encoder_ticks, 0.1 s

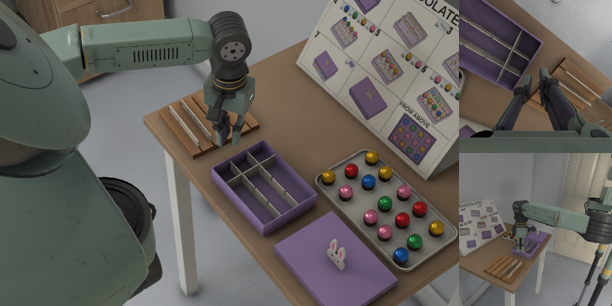R joints -92 100 90 115 80 86 124, 594 246 74, 0 -1 -100, -55 84 -1, 14. Torso joints 617. Base. Camera 99 -472 1054, 36 53 -76, 82 -57 0
1000,3186,3067,3360,2963,3025,3457,14,617,0,0,2048

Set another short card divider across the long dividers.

984,3195,3079,3322,2959,3022,3334,14,617,0,0,2048
